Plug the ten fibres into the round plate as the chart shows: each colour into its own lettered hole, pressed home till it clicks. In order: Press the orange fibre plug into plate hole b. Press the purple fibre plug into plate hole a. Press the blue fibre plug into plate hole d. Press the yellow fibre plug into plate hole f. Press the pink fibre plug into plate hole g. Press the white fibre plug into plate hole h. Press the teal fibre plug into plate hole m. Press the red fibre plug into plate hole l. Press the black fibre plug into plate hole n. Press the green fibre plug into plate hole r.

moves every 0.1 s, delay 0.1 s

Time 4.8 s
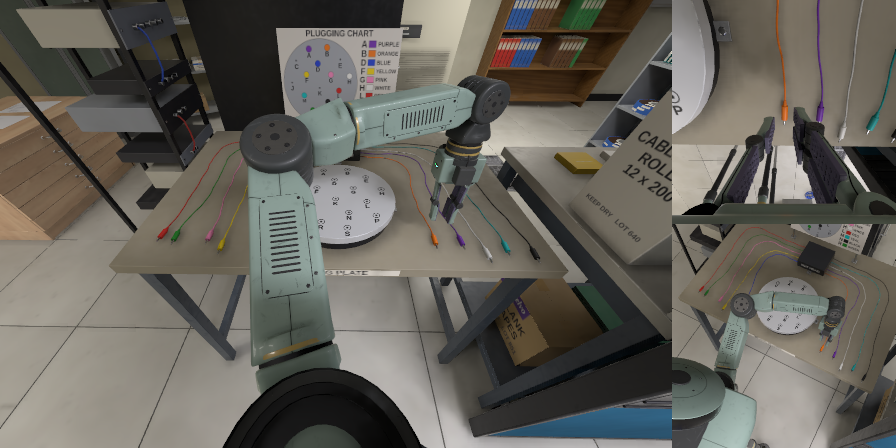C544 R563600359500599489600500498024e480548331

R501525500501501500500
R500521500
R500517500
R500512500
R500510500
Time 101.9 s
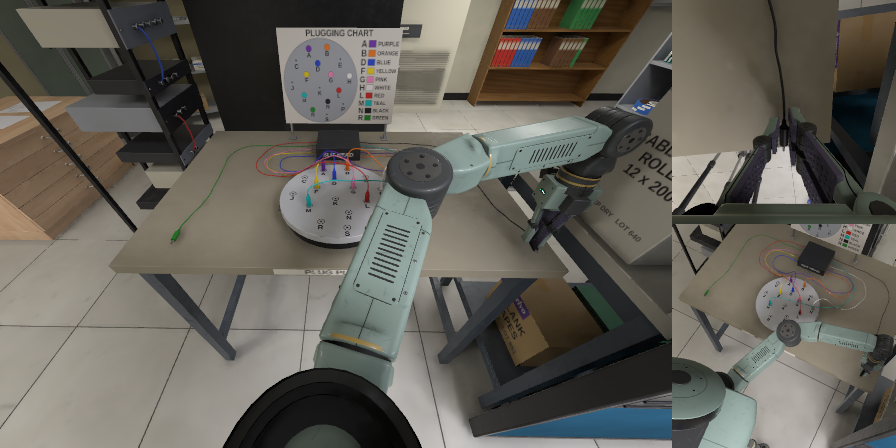C544 R616606348499600496599500484011e531559329

R456475508515507497500e443479508
R453479509516508496500e439479504
R452482509516508496500e437483500
R452484508515508496500
R451485509515508495500e436500495
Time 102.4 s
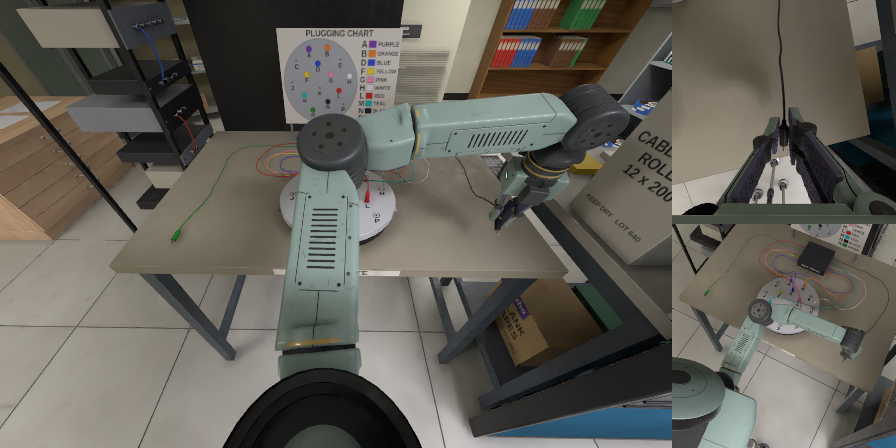C544 R591594353509596526595499470011e499548333

R451485509515508494500e435514494
R451485509516508493500e434513487
R453485509515507493500e434511480
R452484508515507493500e434517475
R451485509515508492500
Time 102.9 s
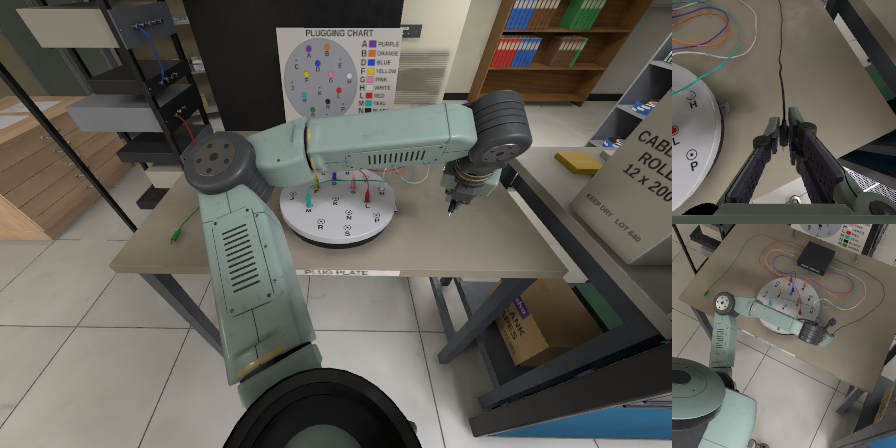C544 R564585358527582550590498456011e462551327

R452485509515508491500
R452485509514508491500
R453485508513508491500
R453486508513508490500
R452488508514508489500
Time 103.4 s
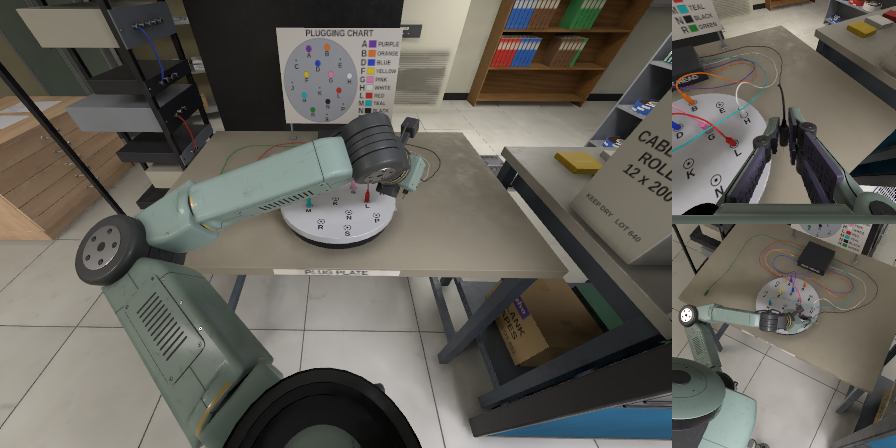C544 R537577363548560564581497441011e428570306

R453494508513508489500
R455501508511507489500
R460510507510507490500
R468518505510506491500
R476525504509505491500
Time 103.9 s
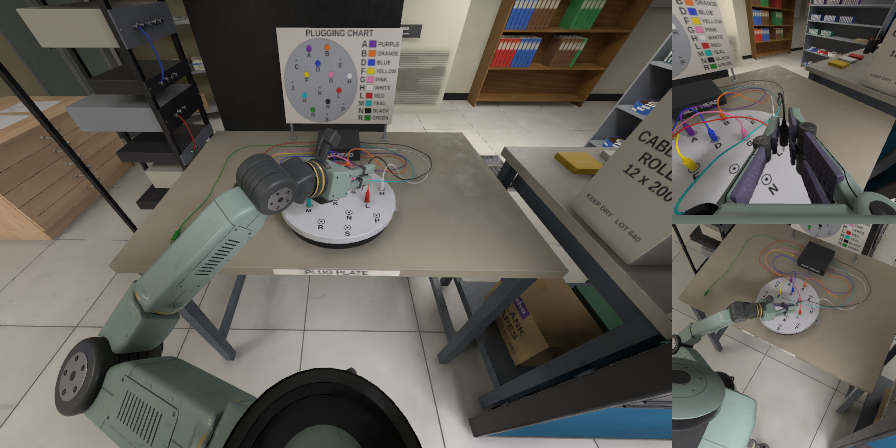C544 R513578367567533566571496430011e416604278

R485528502506505493500
R491528501504503496500
R496523501502501499500
R499516501500501500500
R500509500
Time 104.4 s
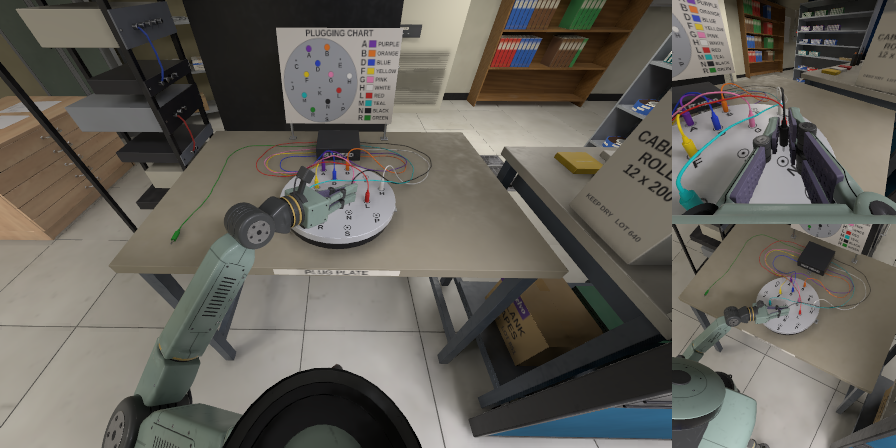C544 R507591368574520564566495425011e423628264

R500505500
hold
hold
hold
R500503500501500500500
R500506499
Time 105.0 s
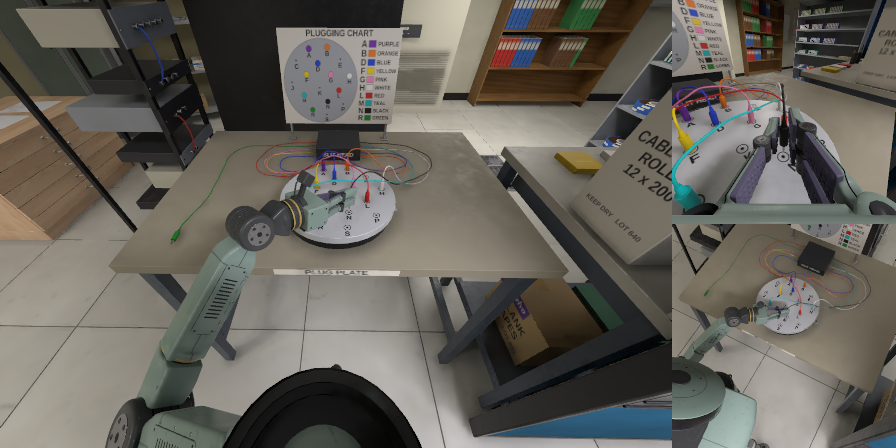C544 R507593368574521564566495425011e424630263

R500506499
R500505500
R501505500500500501500
R500505500
R499505499
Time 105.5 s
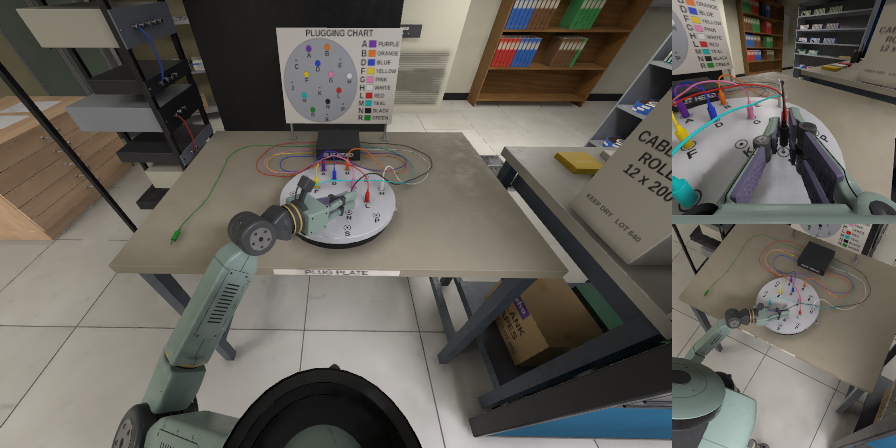C544 R507596368574521564566496425011e426632261

R497505498
R497507498
R498509499
R499509500
R499509500
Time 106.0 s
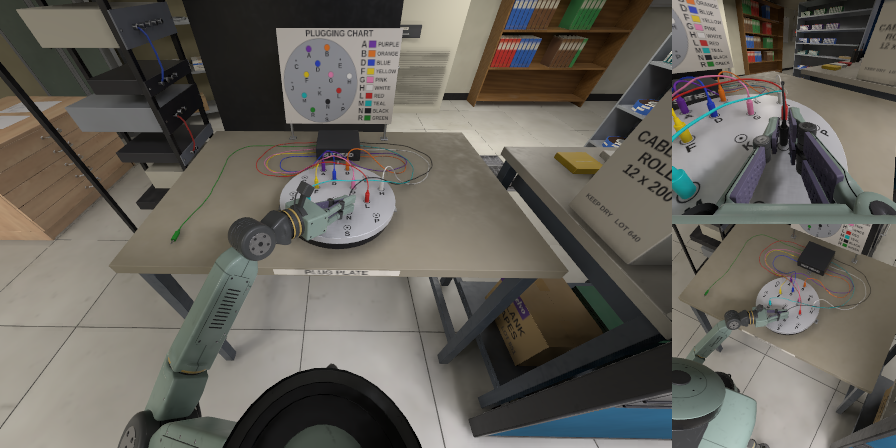C544 R506598367574520564566497425011e427634259

R500509501
R500506501
R500507501
R499506501
R499504501
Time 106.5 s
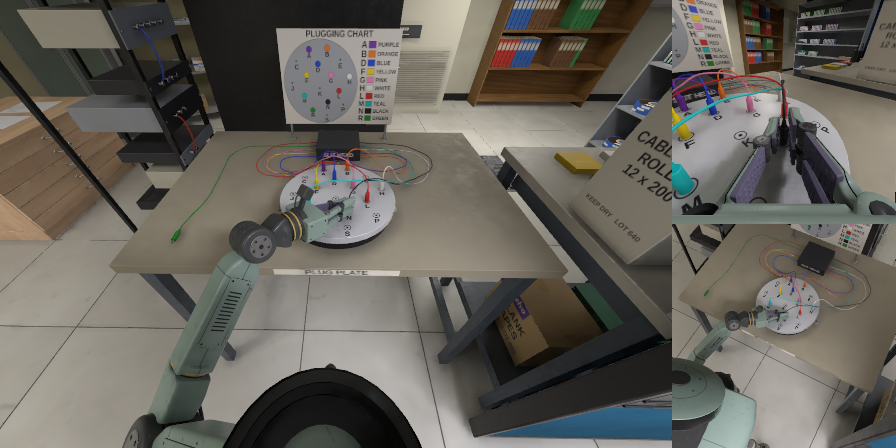C544 R506600367574519564566497425011e428636258

R499501501
R499500500
R499499500
hold
hold
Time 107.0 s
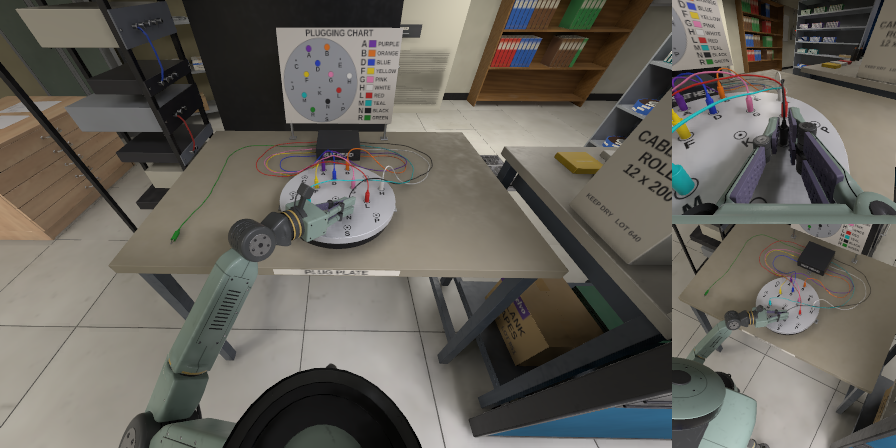C544 R506599367574521564566496425011e427634259

R499499500500500500513
hold
hold
hold
hold
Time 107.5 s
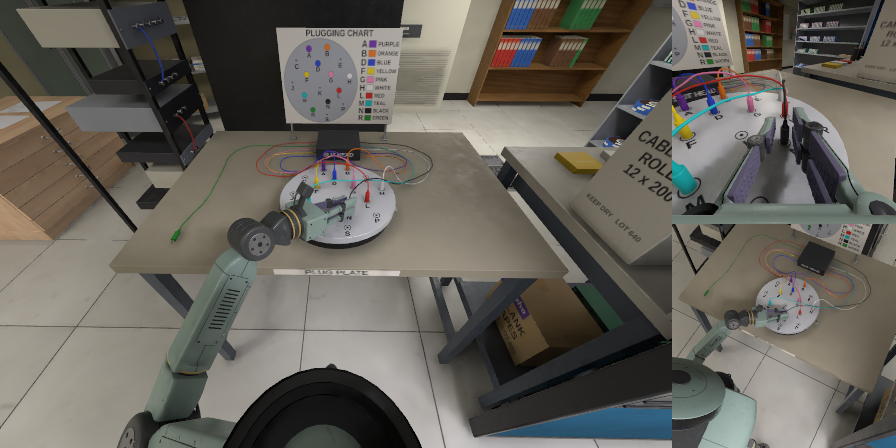C544 R506599367574521564566496425024e427634259

hold
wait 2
R495493495
R488486490499499501500
R481480490496496504500
R476476493493493508500
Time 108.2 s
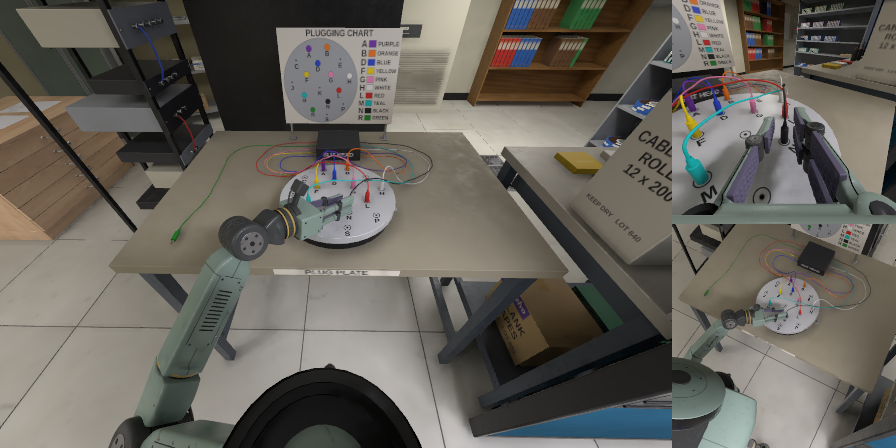C544 R502595364573523565567496426024e425632257

R470482496490492510500
R464491498489492511500
R459497500488491511500
R459500500487490510500
R458501500487490510500
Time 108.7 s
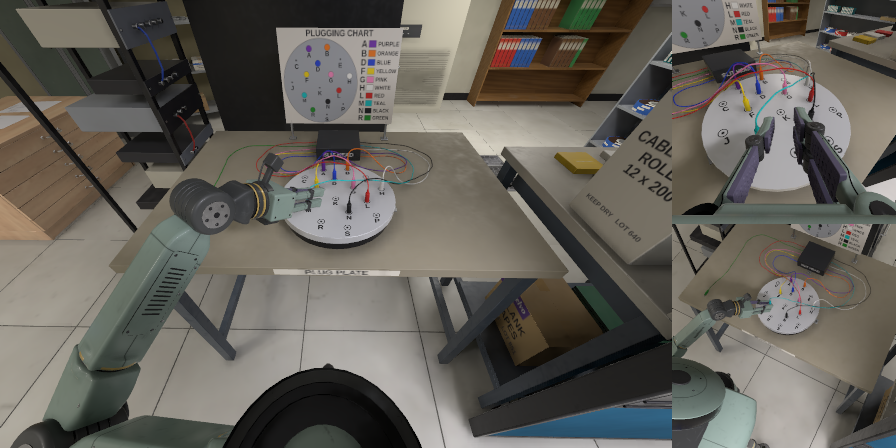C544 R483588363555549568579497438024e412609256

R458501500487491510500
R459502500486491509500
R460502500486491508500
R458502500486490508500
R459503500486491508500
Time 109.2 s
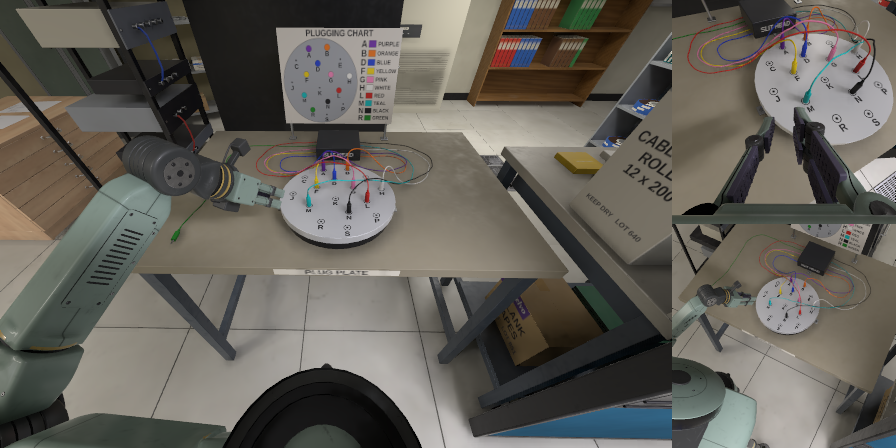C544 R460589363533573560589497454024e407589254

R459503500485491508500
R460503500485491507500
R459502500484490506500
R459502499484490506500
R459503499485491505500
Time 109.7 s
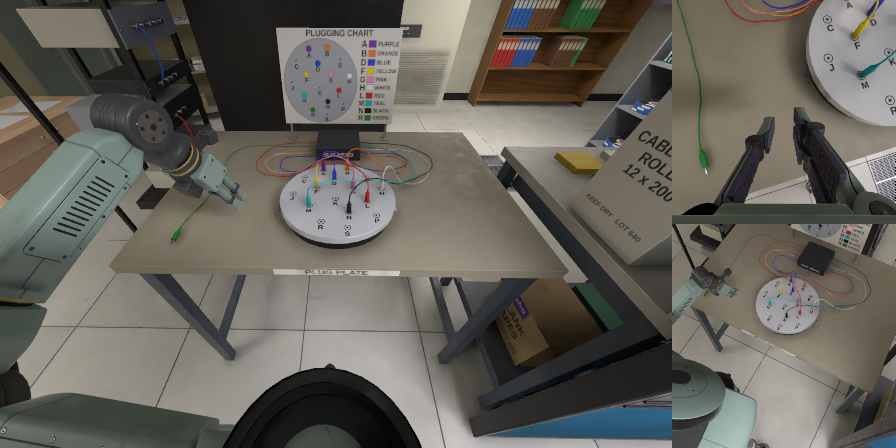C544 R437590363514591540596498471024e407572257

R459503500485491504500
R460504500484491504500
R459504500484491504500
R459506499483491503500
R461509499484491502500e512480527
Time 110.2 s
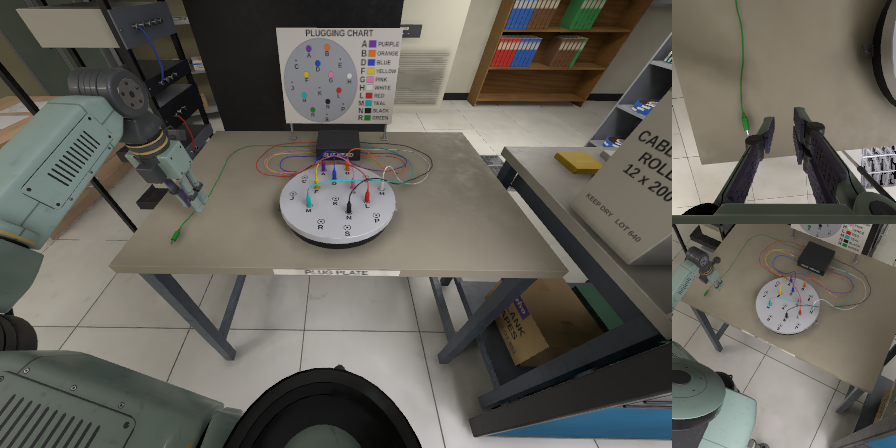C544 R415592363503599512599499488024e411560268

R464511499485491502500e512485527
R468512499488493502500e510495527
R476516500492496501500
R483518501496498501500
R491515501
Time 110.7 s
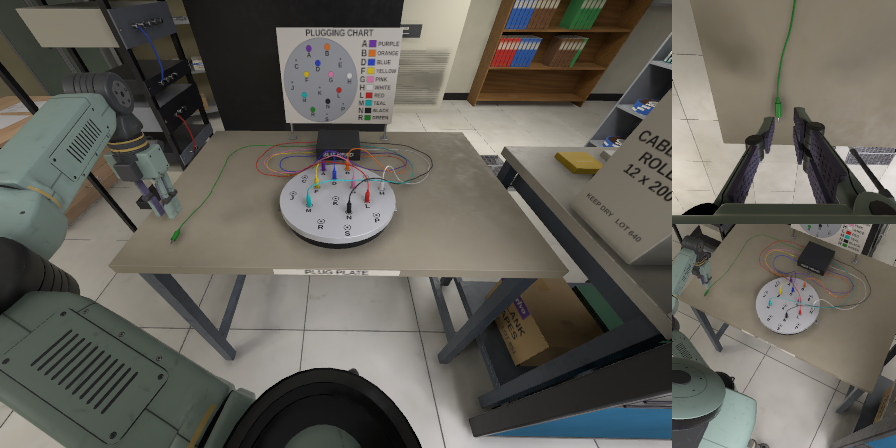C544 R398598363501599490600499501024e416555281

R496510500
hold
R499502500
hold
hold
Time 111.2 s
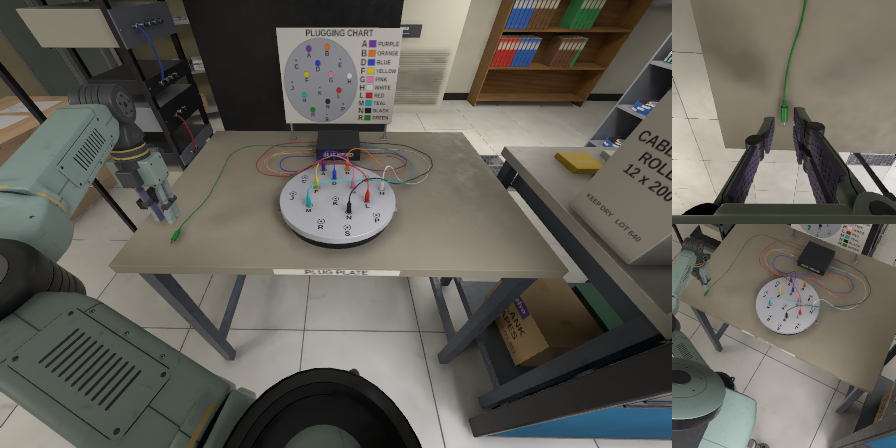C544 R396602363500599490600500501024e416557282

hold
R501508501
R500516502
R500519503
R500518503
R500516502
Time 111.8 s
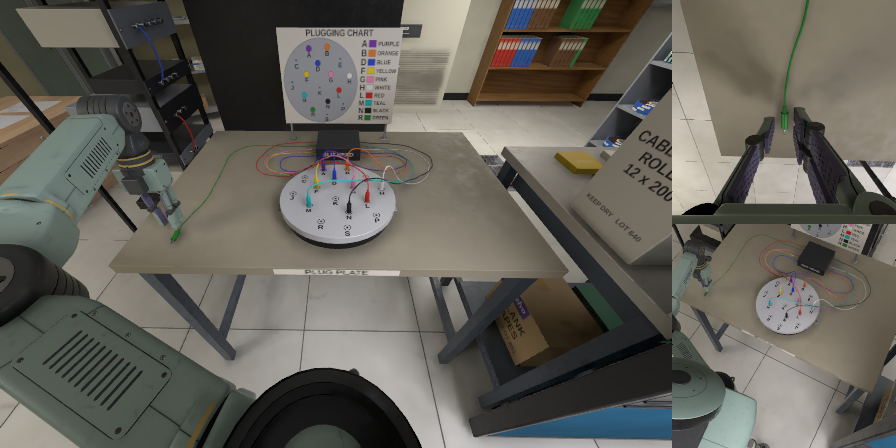C544 R396607363500599490600500501024e415560282

R500514500
R500512499
R500509500
R500506500
R500503500
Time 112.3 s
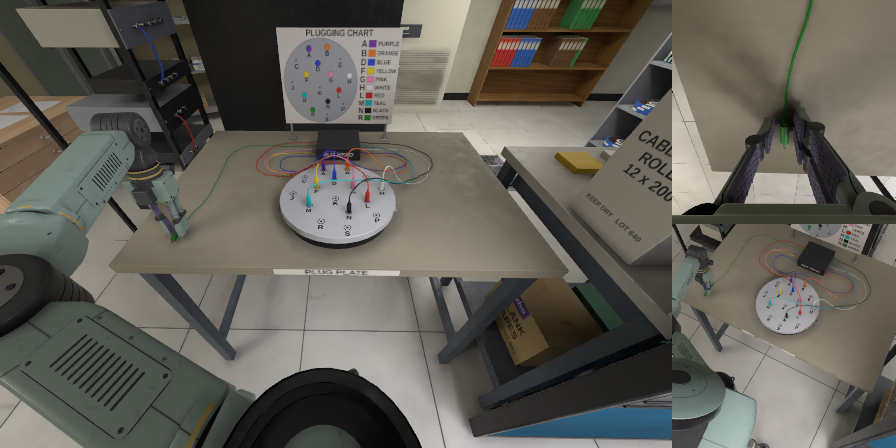C544 R396615364500599490600500501024e415563282

R500503500500500500476
hold
R500503500499500500500
hold
hold
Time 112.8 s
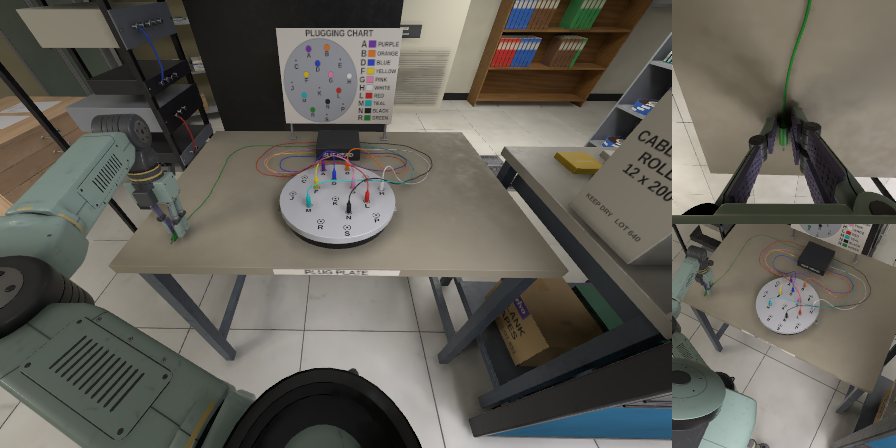C544 R396615364500599490600500501014e414563282

hold
hold
hold
hold
hold
R500492500
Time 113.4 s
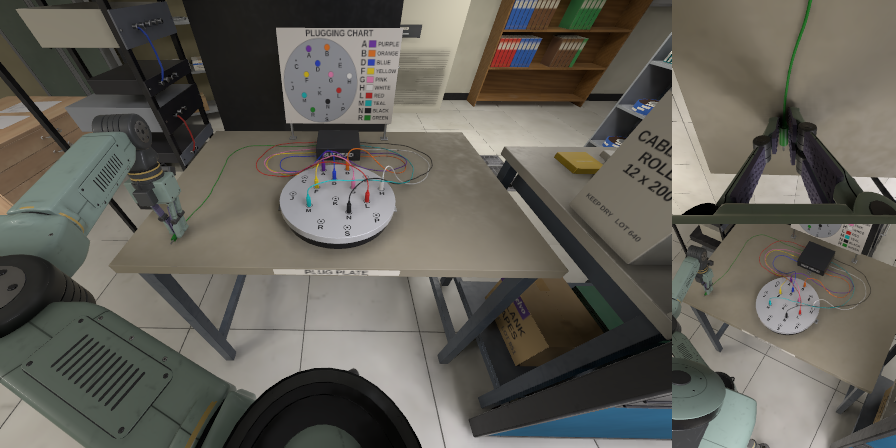C544 R396615364500599490600500501011e414563282

R501481500501501500500
R504468501506504500500
R508462500511506500500
R513462500515508499500
R518466500516509498500
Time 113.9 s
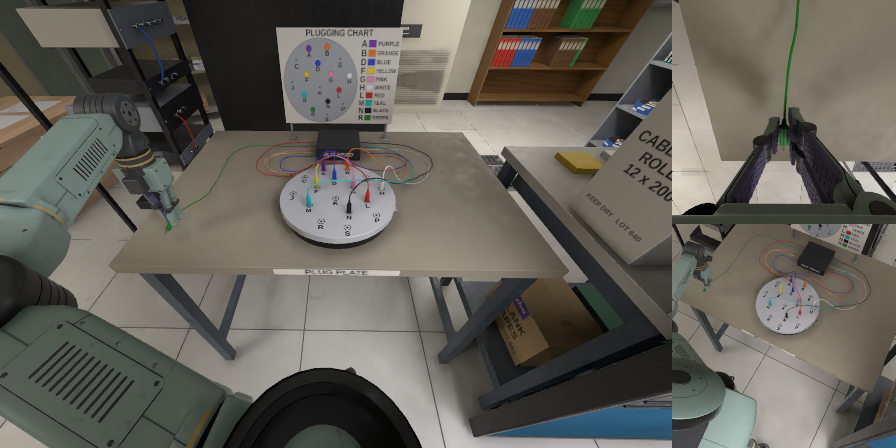C544 R398603364500600498600500496011e414558277

R524471500516509498500
R529475500516509497500
R533480500516510496500
R536485499516510495500
R537490499515509495500
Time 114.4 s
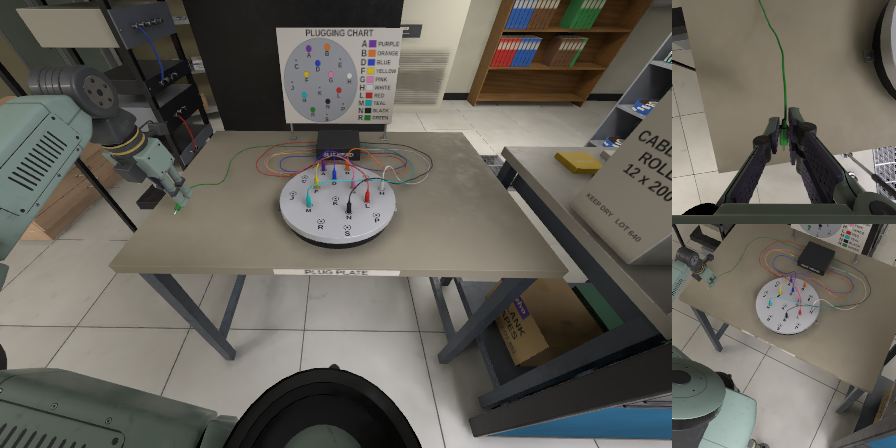C544 R412588364506596528598501478011e410558261

R539494499515509495500
R540497499516510494500
R540499499515510493500
R540499499515510492500
R539500499514510492500
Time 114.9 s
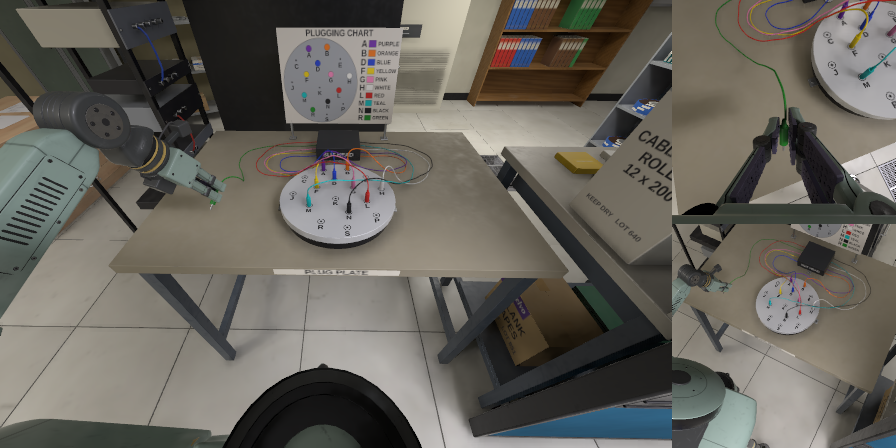C544 R434584363522582552592500461011e407571249

R540500499515510492500
R540500499514509491500
R539500498513509491500
R539500498513510491500
R540500498513510490500
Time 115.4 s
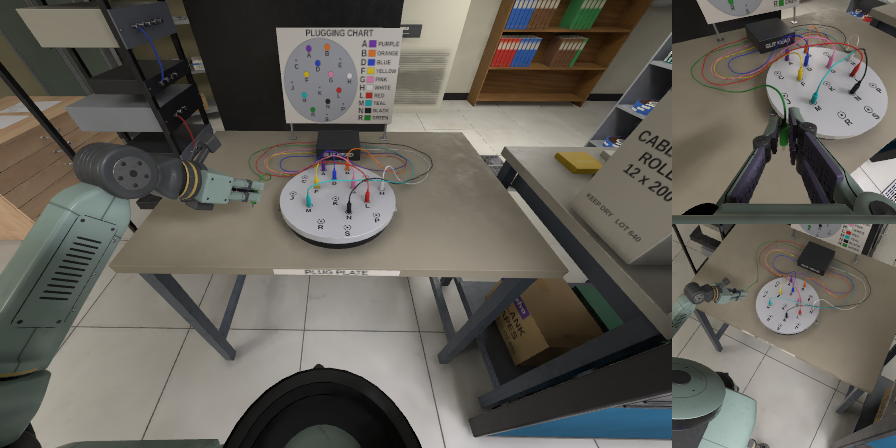C544 R456584362543561566584499446011e407590245

R539501498513510490500
R539503498513510489500
R538505498512509489500
R536508498510508490500
R532511498509508491500
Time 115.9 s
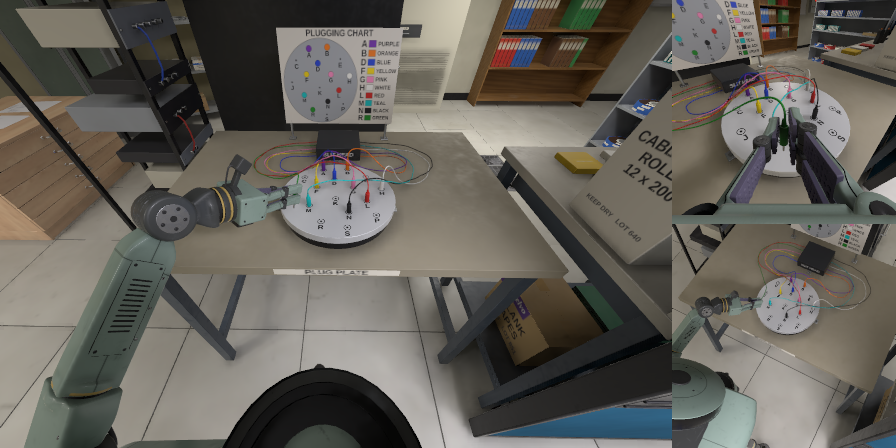C544 R477585360565534568572499431011e414614247

R523513499506505494500
R516515499503502497500
R509513499501501499500
R504508499
R501505500
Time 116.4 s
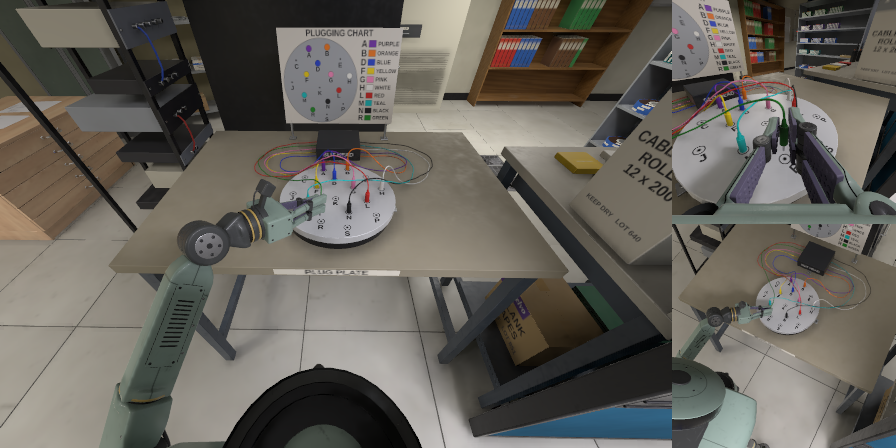C544 R489592360573520565566499425011e422629247

R500502500499500500500
hold
hold
hold
R500503500
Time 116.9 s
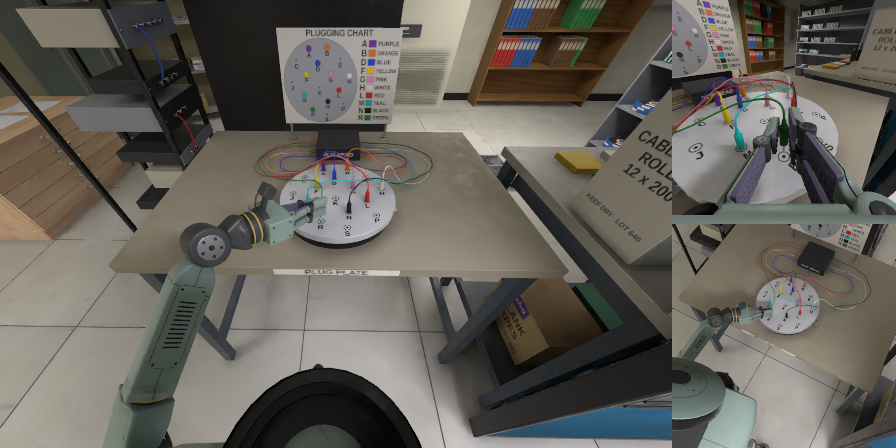C544 R489593359573521565566498425011e423630247

R500506499
R500507499
R500505500
R500504500
R500505500
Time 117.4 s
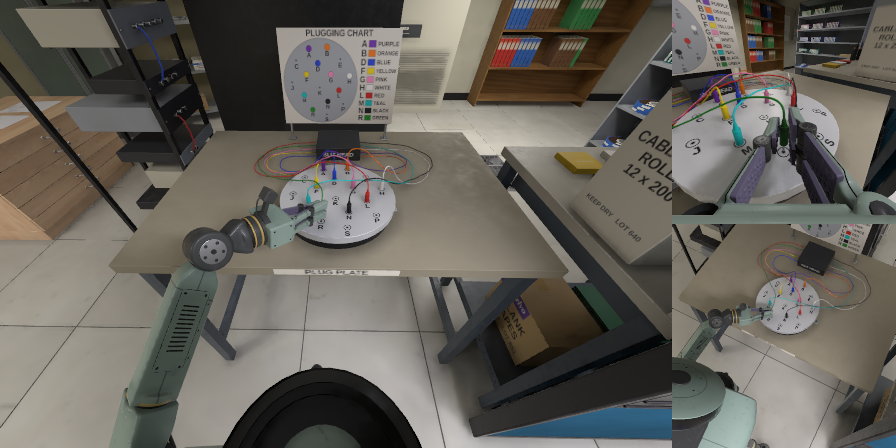C544 R489596359573521565566498425011e424632246

R499505499
R498505498
R498507498
R498509499
R499508500
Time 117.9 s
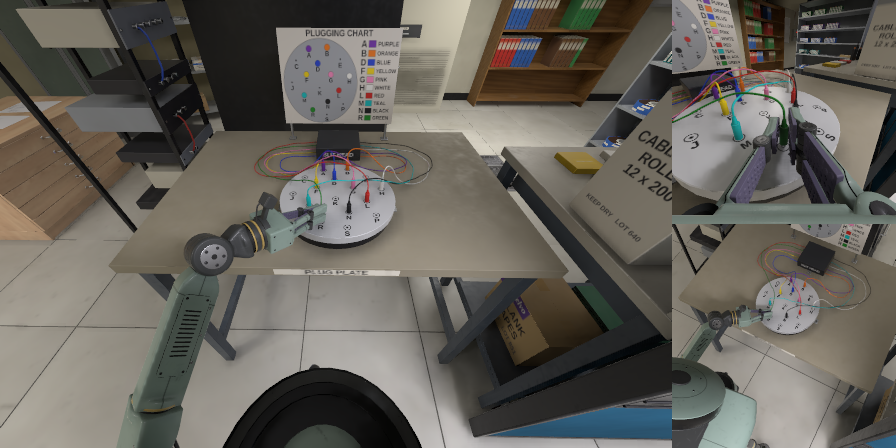C544 R489598359574520565566498425011e426634245

R499508500
R499509500
hold
R500506500
hold
R500503500
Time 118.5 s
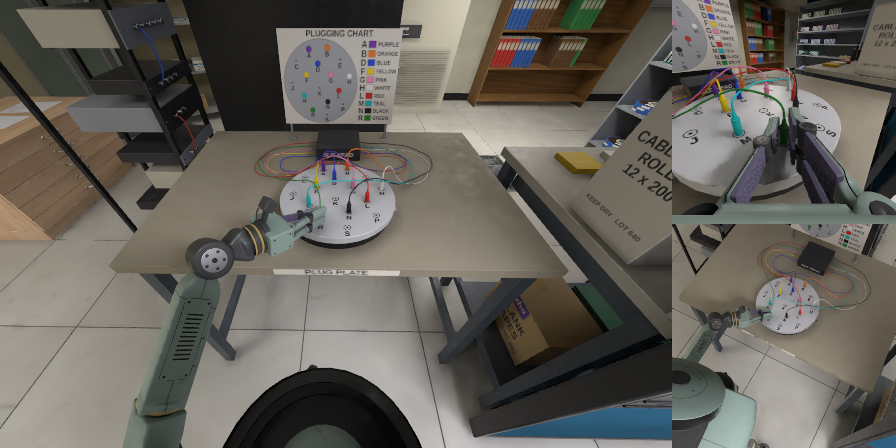C544 R489600359574519565566498425011e427636244

R499500500
R499499500
hold
hold
R499499500500500500513
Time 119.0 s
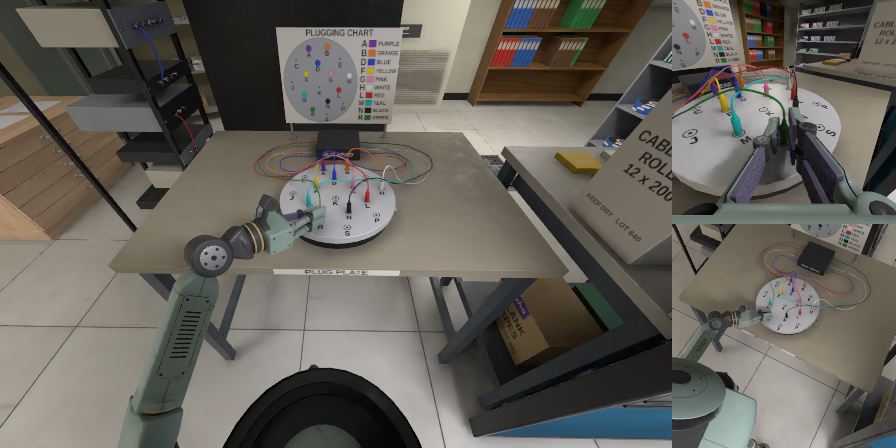C544 R489600359574521564566498425011e426634244

hold
hold
hold
R501500500
hold
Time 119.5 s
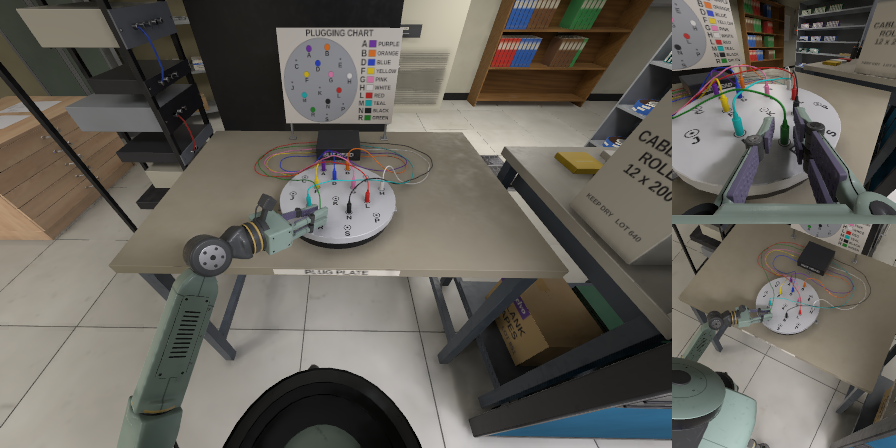C544 R488599359574521564566498425024e426634244

hold
hold
R494495495
R488489490500500501500
R486482487496500505500
R486477487492500509500
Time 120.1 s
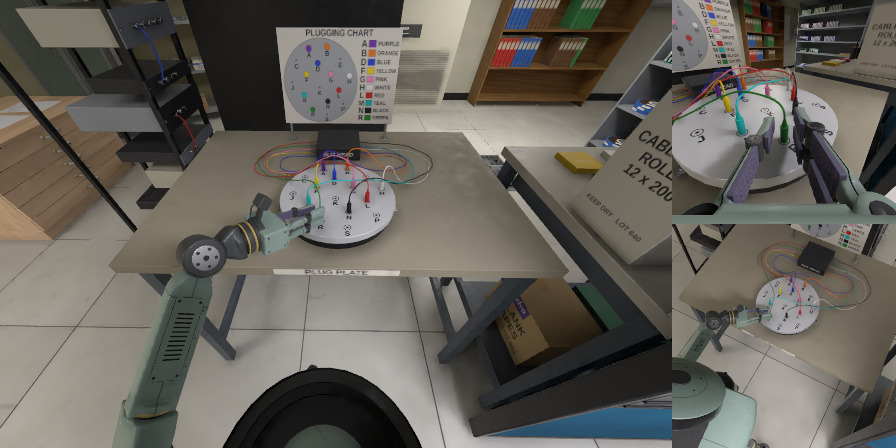C544 R486597356573521564566498425024e425633242

R487474489491500511500
R488474490490501512500
R489473490489501512500
R490472491489500512500
R491474492490500512500
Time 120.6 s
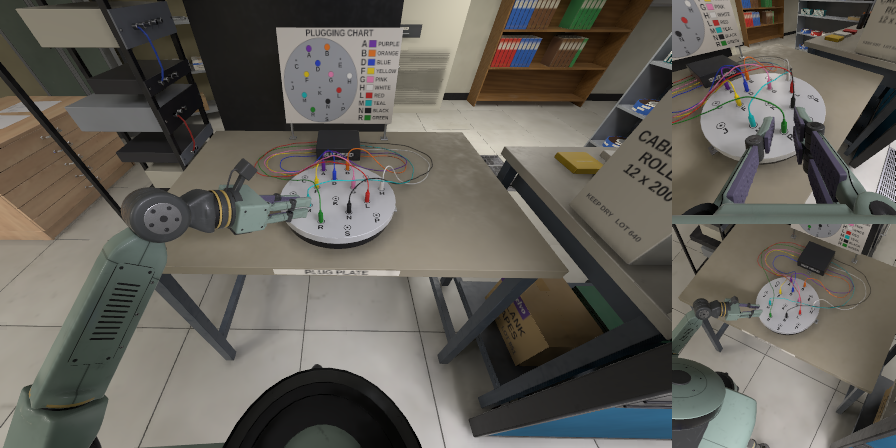C544 R479583350567547558566499425024e411605245

R492477493492500510500
R493481494494500508500
R495486495495501506500
R497490497
R498493499499500501500
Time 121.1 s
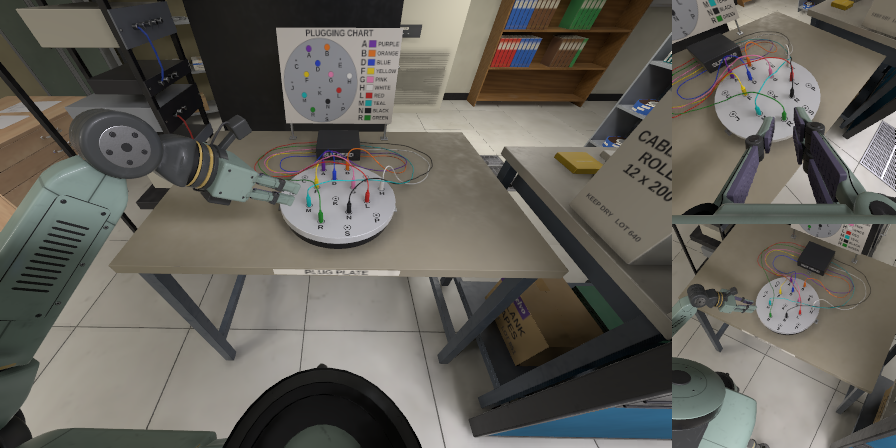C544 R475571346556566550566500425024e407581248

hold
R499499500
R500500500
hold
hold
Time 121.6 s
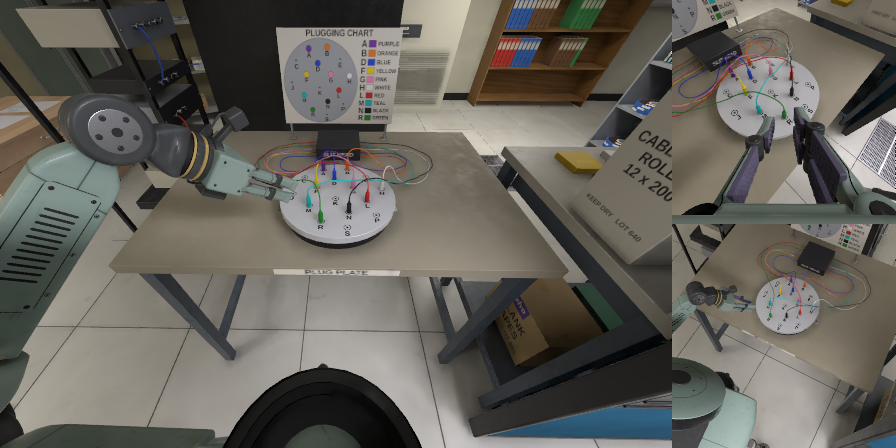C544 R474569346556567549566500425024e407579249

hold
hold
hold
hold
hold
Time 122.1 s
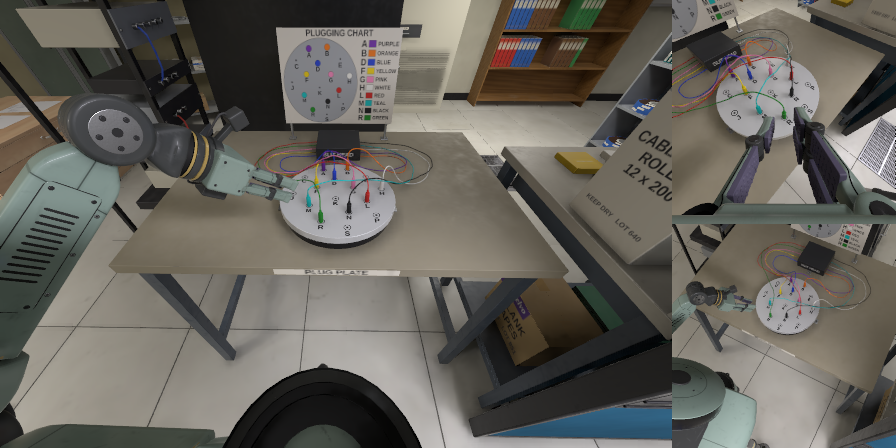C544 R474569346556567549566500425024e406579249

done
